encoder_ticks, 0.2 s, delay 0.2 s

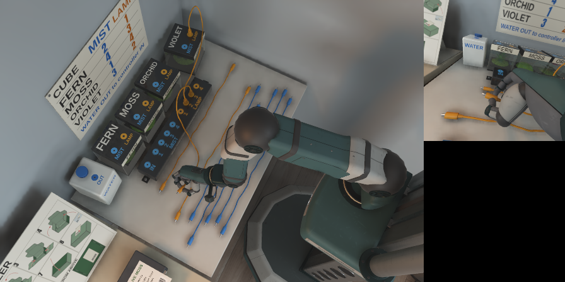R joints -24 63 120 -52 41, 513 235 50, 13 49 -86, 99 -14 7, 1, tips 19 34 106, 19 56 108, 7 44 64. Torso joints 725. Base. Camera 253 470 1361, 19 -31 -93, -83 -56 2
1779,2762,3408,1458,2512,1,19,34,106,19,56,108,7,44,64,725,0,0,2048

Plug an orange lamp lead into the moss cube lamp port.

1804,2572,3530,1489,2260,0,19,47,100,21,45,101,7,44,63,725,0,0,2048
